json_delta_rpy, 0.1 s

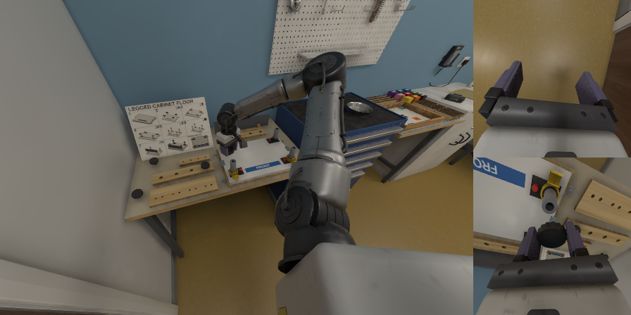R 250 -621 1016, 0 0 -100, 61 79 1, 46. L 74 360 392, -31 44 -84, 93 31 -19, 94. Base. Head -85 44. Camera 167 -82 1490, 6 -72 -69, -100 -9 0

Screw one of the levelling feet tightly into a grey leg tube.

{"right": {"position": {"x": -2.4, "y": 1.0, "z": -1.9}, "grip": 0.42}}
